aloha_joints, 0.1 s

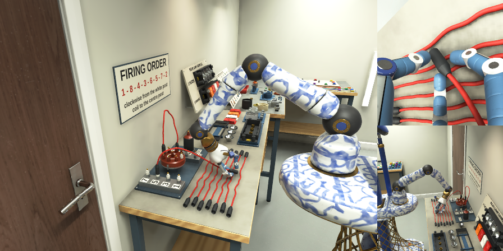R joints 10 55 15 94 -30 69 -6, 427 -61 26, -51 -29 -81, 70 40 -59, 30, tips 0 -23 147, 20 11 146, -20 11 147. Torso joints 579. Base. Camera 271 894 623, 32 -87 -37, -94 -34 -3
[0.170, 0.969, 0.269, 1.645, -0.530, 1.206, -0.112, 0.21, 0.000, -0.023, 0.147, 0.020, 0.011, 0.146, -0.020, 0.011, 0.147, 0.579, 0.000, 0.000, 0.000]

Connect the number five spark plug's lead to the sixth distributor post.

[0.168, 0.971, 0.269, 1.641, -0.529, 1.208, -0.112, 0.17, 0.000, -0.018, 0.147, 0.016, 0.009, 0.146, -0.016, 0.009, 0.147, 0.579, 0.000, 0.000, 0.000]
